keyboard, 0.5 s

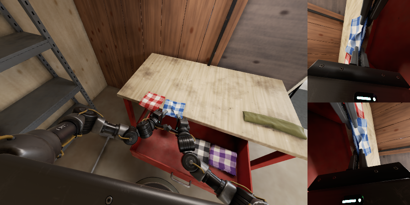R 155 631 406, -1 30 95, 13 -95 30, 5. L 78 630 436, 61 31 73, -12 95 -30, 5. Base. Camera 1458, 0 77 64, 100 0 0

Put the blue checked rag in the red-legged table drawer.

R> d1 r13 k1 x2 L> d2 r12 k1 x2
